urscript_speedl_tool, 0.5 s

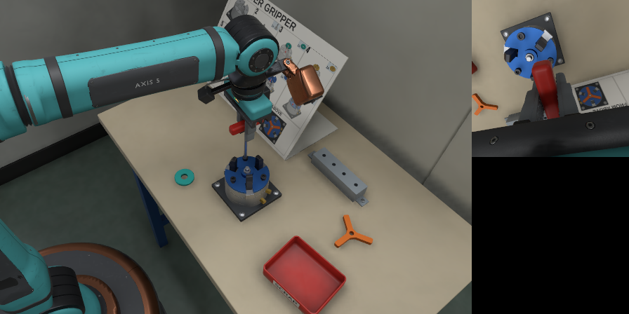R 24 662 589, 0 100 0, -51 0 86, 17. Camera 840, 0 79 62, 100 0 0

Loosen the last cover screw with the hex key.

speedl(in_tool([0.000, 0.000, 0.000, 0.00, -0.02, -2.08]), a=5)
rq_move(254)
